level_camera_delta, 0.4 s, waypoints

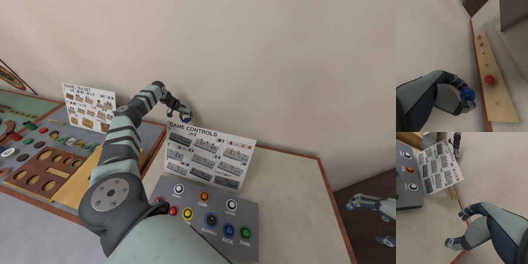R 407 386 44, 0 100 0, -24 0 97, 53, tips 13 6 105, 20 72 105, 5 72 105, -8 34 55. L -73 578 598, 0 100 0, -96 0 -27, 28, tips 13 -17 105, 20 -58 105, 6 -58 106, -8 -34 48. Base. Head 36 49. Camera 1518, 0 76 65, 100 0 0

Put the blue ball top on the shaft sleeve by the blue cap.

R500500500t500500500i500500500m500500500r500500500 L506399484500500500485t501486497i499506498m500507497r499498498 B500500500
